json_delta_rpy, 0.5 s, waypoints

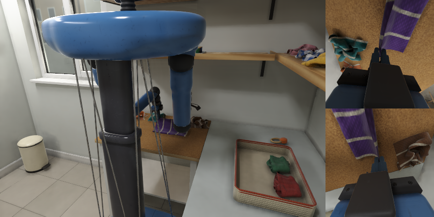R 526 -152 873, 21 0 -98, 98 0 21, 3. L 527 76 872, 21 0 -98, -98 1 -21, 9. Base. Camera -774 -432 1460, 88 32 -35, 33 -94 -2

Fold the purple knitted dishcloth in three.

{"right": {"position": {"x": 2.0, "y": -0.9, "z": -1.3}, "rotation": {"roll": -0.1, "pitch": 0.2, "yaw": 0.0}, "grip": 0.06}, "left": {"position": {"x": 0.7, "y": 0.0, "z": -0.2}, "rotation": {"roll": 0.1, "pitch": 0.0, "yaw": 0.0}, "grip": 0.06}, "base": {"forward": -0.1, "left": 0.3, "turn_left": 0.0}}
